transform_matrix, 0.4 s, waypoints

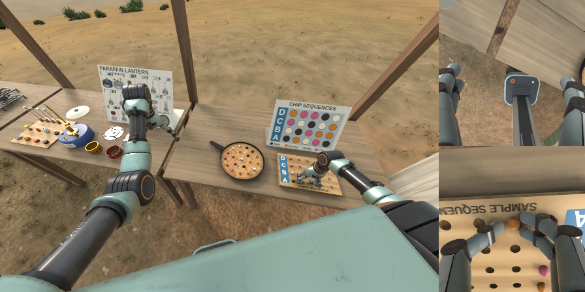R 340 -550 40, 0 0 -100, 41 91 0, 21, tips 0 -20 145, 12 19 146, -12 17 146. L 628 150 267, 0 0 -100, 0 -100 0, 126, tips 0 75 145, 12 -74 147, -12 -74 147. Base. Camera 127 -20 793, 59 -14 -79, -23 -97 0
right matrix: -0.913 0.407 0.001 0.340 0.407 0.913 0.002 -0.550 0.000 0.002 -1.000 0.040; gripper: 0.021; thumb: 0.000 -0.020 0.145; index: 0.012 0.019 0.146; middle: -0.012 0.017 0.146
left matrix: 1.000 0.001 -0.002 0.628 0.001 -1.000 0.001 0.150 -0.002 -0.001 -1.000 0.267; gripper: 0.126; thumb: 0.000 0.075 0.145; index: 0.012 -0.074 0.147; middle: -0.012 -0.074 0.147
base: 0.000 0.000 0.000

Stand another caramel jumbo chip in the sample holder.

right matrix: -0.913 0.407 0.001 0.341 0.407 0.913 0.002 -0.550 -0.001 0.002 -1.000 0.054; gripper: 0.011; thumb: 0.000 -0.013 0.143; index: 0.012 0.014 0.145; middle: -0.012 0.012 0.145
left matrix: 1.000 0.001 -0.002 0.628 0.001 -1.000 0.002 0.150 -0.002 -0.002 -1.000 0.267
